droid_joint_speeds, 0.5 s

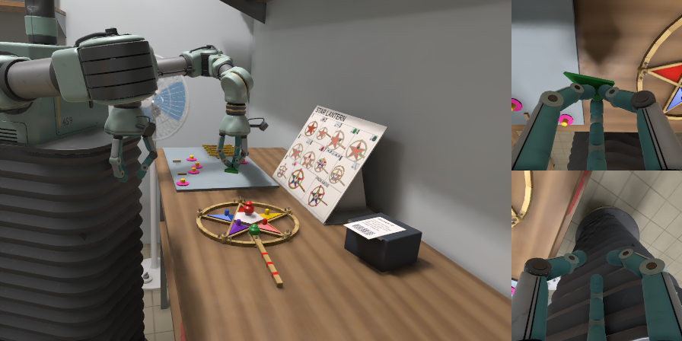R joints 98 19 -85 143 -114 107 62, 267 -61 148, 0 0 -100, -89 -46 0, 31, tips 0 -24 147, 20 12 146, -21 12 146. L joints 107 56 -112 119 -114 95 1, 425 280 102, 0 1 -100, 85 -53 -1, 7, tips 0 11 146, 9 -6 145, -11 -6 145. Torso joints 310. Base. Camera 698 -838 418, -17 94 -28, 98 19 6

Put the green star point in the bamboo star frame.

[0.00, 0.00, 0.00, 0.00, 0.00, 0.00, 0.01, 0.78, 0.000, 0.000, 0.000, 0.000, 0.000, 0.000, 0.000, 0.000, 0.000, -0.24, -0.62, 0.21, -0.46, 0.00, 0.00, 0.82, 1.00, 0.000, 0.000, 0.000, 0.000, 0.000, 0.000, 0.000, 0.000, 0.000, 0.001, 0.000, 0.000, 0.000]
